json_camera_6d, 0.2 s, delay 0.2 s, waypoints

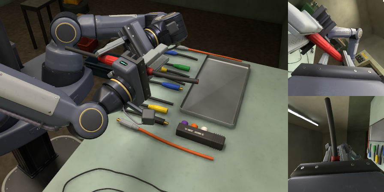R 40 -93 569, 67 -63 41, 15 65 75, 21. L -83 -75 576, -72 48 -50, -51 -86 -8, 43. Camera 640, 1 -75 -66
{"right": {"position": [0.040, -0.093, 0.569], "rotation": [0.730, 0.436, -0.526, 0.153, 0.647, 0.747], "gripper": 0.021}, "left": {"position": [-0.083, -0.075, 0.576], "rotation": [0.467, -0.193, -0.863, -0.510, -0.856, -0.084], "gripper": 0.043}}

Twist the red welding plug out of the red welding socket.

{"right": {"position": [0.041, -0.089, 0.570], "rotation": [0.726, 0.443, -0.526, 0.154, 0.641, 0.752], "gripper": 0.000}, "left": {"position": [-0.083, -0.078, 0.578], "rotation": [0.457, -0.216, -0.863, -0.529, -0.846, -0.069], "gripper": 0.052}}
